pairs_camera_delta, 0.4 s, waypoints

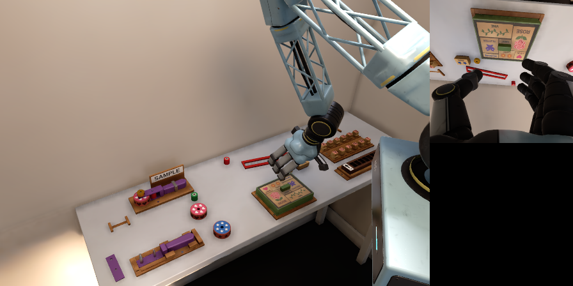R 264 75 1176, -18 51 84, -87 33 -38, 80, tips 0 -53 176, 30 50 178, 0 51 178, -30 50 178. Base. Camera 915, 0 -81 -59

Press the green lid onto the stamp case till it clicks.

done
